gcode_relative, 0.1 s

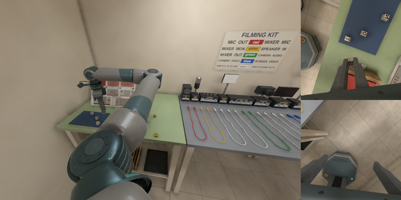R 514 -95 257, 0 0 -100, 0 -100 0, 128. L 100 733 112, 0 1 -100, 17 99 0, 15. Base. Head 60 31. Camera 100 80 532, 43 74 -51, 86 -50 0

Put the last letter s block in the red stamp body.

T2 G91 G1 X24.8 Y-11.1 Z-0.2 A0.1 B-0.1 C-5.6 S0.0
